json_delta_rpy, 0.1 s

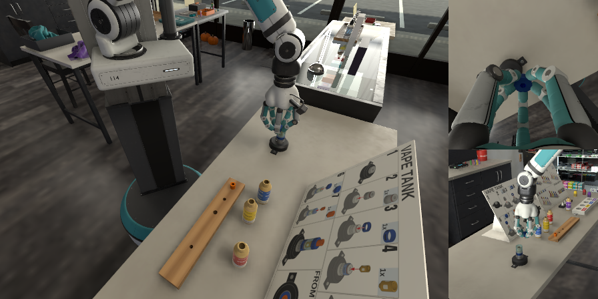R 448 411 1004, 5 5 -100, -84 -54 -7, 23, tips 0 -20 146, 20 -6 146, 11 16 146, -12 16 146, -19 -6 146. Camera 904 21 1434, -67 29 -69, 38 92 1

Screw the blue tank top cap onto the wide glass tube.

{"arm": {"position": {"x": -7.2, "y": 12.2, "z": -2.9}, "rotation": {"roll": -0.9, "pitch": 0.6, "yaw": 1.6}, "grip": 0.05}}
